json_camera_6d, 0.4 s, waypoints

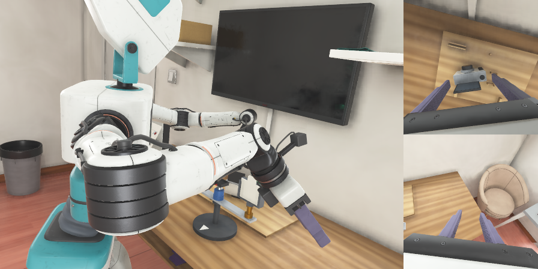R 244 208 653, 59 75 31, 14 27 -95, 54. L 164 178 1290, -10 96 26, 88 20 -42, 127. Base. Camera 600, 9 -96 -26
{"right": {"position": [0.244, 0.208, 0.653], "rotation": [0.793, -0.606, -0.054, 0.145, 0.274, -0.951], "gripper": 0.054}, "left": {"position": [0.164, 0.178, 1.290], "rotation": [0.458, -0.187, 0.869, 0.884, 0.203, -0.422], "gripper": 0.127}, "base": [0.000, 0.000, 0.000]}

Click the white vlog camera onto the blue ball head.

{"right": {"position": [0.244, 0.207, 0.652], "rotation": [0.793, -0.607, -0.054, 0.145, 0.275, -0.951], "gripper": 0.054}, "left": {"position": [0.156, 0.231, 1.306], "rotation": [0.451, -0.193, 0.871, 0.888, 0.199, -0.416], "gripper": 0.127}, "base": [0.000, 0.000, 0.000]}
